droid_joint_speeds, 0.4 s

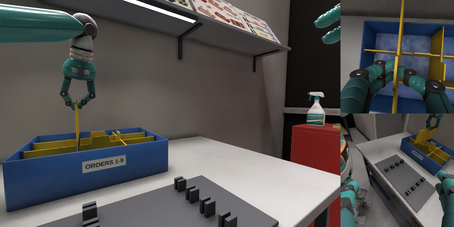R joints 57 59 -5 117 119 -82 51, 377 -111 317, -3 85 -52, 97 16 20, 126, tips 0 -75 146, 12 74 147, -12 74 147. L joints 85 70 -49 70 65 -105 152, 577 488 230, 15 34 -93, 78 -62 -10, 0, tips 0 7 144, 12 -8 146, -12 -8 146. Torso joints 469. Base. Camera 194 30 236, 94 32 -7, 33 -95 0

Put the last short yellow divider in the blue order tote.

[0.00, 0.00, 0.00, 0.00, 0.00, 0.00, 0.00, 0.00, 0.000, 0.000, 0.000, 0.000, 0.000, 0.000, 0.000, 0.000, 0.000, -0.05, -0.02, -0.01, -0.02, -0.02, 0.06, -0.01, 1.00, 0.000, 0.002, 0.005, 0.000, 0.000, 0.000, 0.000, 0.000, 0.000, 0.000, 0.000, 0.000, 0.000]
